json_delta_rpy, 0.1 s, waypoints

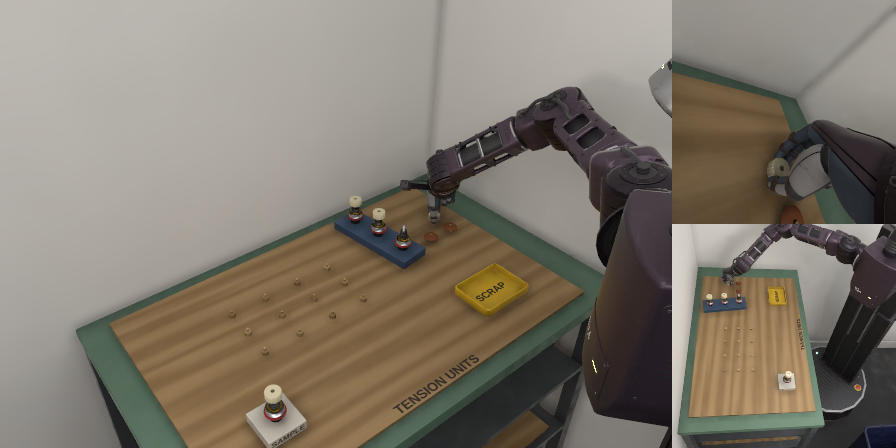R 355 -622 23, 0 0 -100, 6 -100 0, 19, tips 12 24 105, 20 54 105, 5 55 105, -8 33 49, -18 34 44. Base. Camera 292 563 837, 20 -79 -58, -97 -23 -2

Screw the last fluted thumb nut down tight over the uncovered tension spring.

{"arm": {"position": {"x": 2.0, "y": 2.0, "z": 13.1}, "rotation": {"roll": 0.0, "pitch": 0.1, "yaw": 0.3}, "grip": 0.05, "thumb": {"thumb_x": 0.9, "thumb_y": 10.8, "thumb_z": -2.8}, "index": {"index_x": -0.8, "index_y": -5.3, "index_z": -0.9}, "middle": {"middle_x": -0.1, "middle_y": -5.7, "middle_z": -1.8}, "ring": {"ring_x": -0.1, "ring_y": 0.0, "ring_z": -0.2}, "little": {"little_x": 0.2, "little_y": 0.1, "little_z": -0.3}}, "base": {"forward": 0.3, "left": -0.2, "turn_left": 0.0}}
